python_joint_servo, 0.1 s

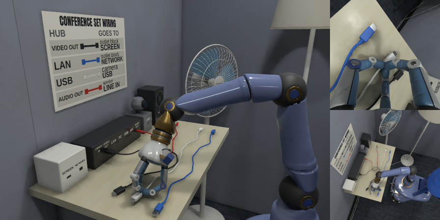R joints -27 8 -6 100 34 56 -10, 467 281 17, 14 54 -83, 94 19 28, 2, tips 0 -10 133, 6 3 130, -8 6 133. Torso joints 219. Base. Camera 156 792 441, 40 -87 -30, -91 -42 0
arm.servo_j([-0.476, 0.133, -0.110, 1.743, 0.590, 0.984, -0.169])
arm.gripper.move(0.002)
arm.move_thumb(0.000, -0.010, 0.133)
arm.move_index(0.006, 0.003, 0.130)
arm.move_middle(-0.008, 0.006, 0.133)
torso.move(0.219)
base.move(0.000, 0.000, 0.000)

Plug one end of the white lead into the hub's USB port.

arm.servo_j([-0.476, 0.125, -0.111, 1.704, 0.573, 1.022, -0.139])
arm.gripper.move(0.000)
arm.move_thumb(0.000, -0.007, 0.131)
arm.move_index(0.005, 0.004, 0.131)
arm.move_middle(-0.005, 0.003, 0.130)
